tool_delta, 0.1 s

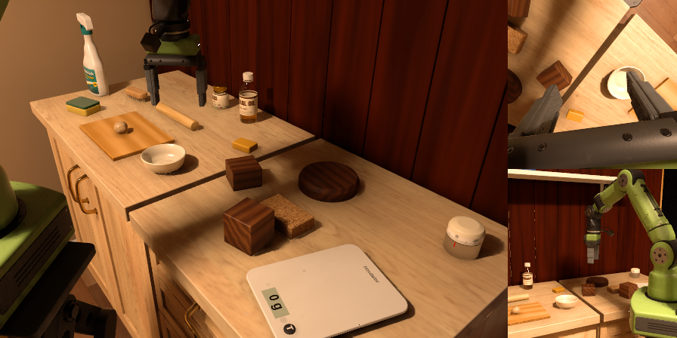R -153 311 823, 0 100 0, -100 0 8, 86. Camera 1408, 0 50 87, 100 0 0

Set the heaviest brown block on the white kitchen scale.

R514462523500500485490
